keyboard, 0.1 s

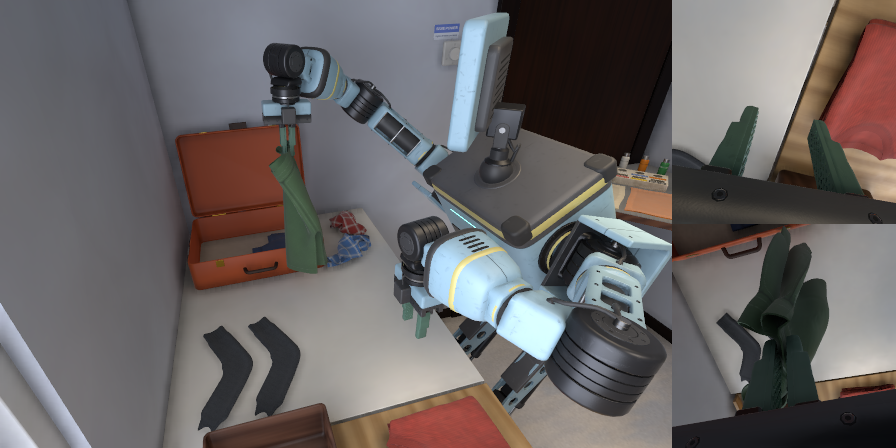R -130 313 908, -5 100 -2, 97 6 25, 7. L 142 577 576, -1 100 1, 33 1 -94, 44. Base. Camera 773, -2 50 86, 100 3 0

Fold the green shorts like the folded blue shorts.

R> a1 f8 s8 x1
